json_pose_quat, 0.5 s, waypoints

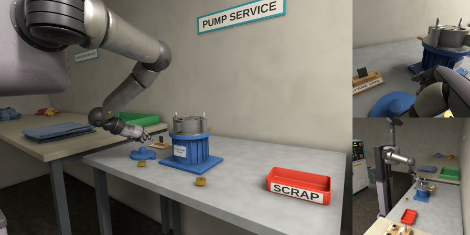R 418 57 80, 60 37 -71, 53 -85 0, 59, tips 13 -10 103, 13 85 105, 5 36 62, -8 34 56. Base. Camera -114 -596 292, 75 64 -15, 64 -76 -5
{"arm": {"position": [0.418, 0.057, 0.080], "rotation": [0.105, -0.889, -0.255, -0.366], "gripper": 0.059, "thumb": [0.013, -0.010, 0.103], "index": [0.013, 0.085, 0.105], "middle": [0.005, 0.036, 0.062], "ring": [-0.008, 0.034, 0.056]}, "base": [0.000, 0.000, 0.000]}

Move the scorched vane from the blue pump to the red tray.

{"arm": {"position": [0.420, 0.043, 0.126], "rotation": [0.066, -0.928, -0.211, -0.299], "gripper": 0.036, "thumb": [0.013, 0.008, 0.105], "index": [0.013, 0.073, 0.105], "middle": [0.005, 0.037, 0.063]}}
